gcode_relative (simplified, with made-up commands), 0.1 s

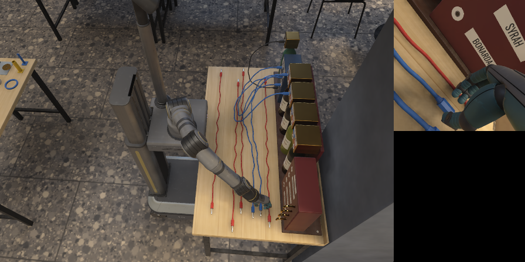R 462 -317 30, 0 -13 -99, 100 -3 0, 25, tips 13 21 105, 18 58 105, 3 58 105. Base. Camera 270 -793 1476, -9 52 -85, 100 8 -5

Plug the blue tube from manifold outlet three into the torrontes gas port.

G91 G1 X0.9 Y0.4 Z-3.5 A0.0 B0.0 C0.0 S24.6
